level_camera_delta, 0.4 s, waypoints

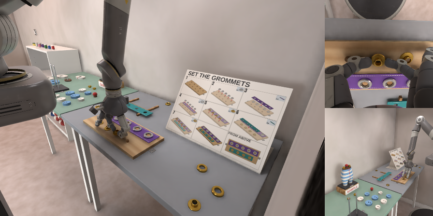R -192 408 638, -4 100 3, -72 -4 70, 28, tips 0 -28 158, 30 113 166, 0 23 160, -30 111 167. Camera 435, 1 41 91, 100 -1 0

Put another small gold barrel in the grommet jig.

R500508499500500500496t500501500i500505496m500497499r500502498
